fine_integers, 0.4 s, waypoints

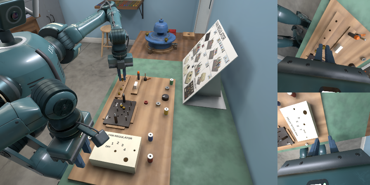R 362 -240 142, 0 0 -100, 0 -100 0, 30. L 336 209 79, 0 -1 -100, 94 34 -1, 10. Base. Camera 560 -424 548, -17 74 -65, 98 20 -3
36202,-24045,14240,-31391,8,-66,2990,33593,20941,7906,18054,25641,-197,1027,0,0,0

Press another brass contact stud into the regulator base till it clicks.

36221,-24047,14240,-31388,6,-65,2990,35956,12923,10735,18064,25639,-215,26,-17,-3,0
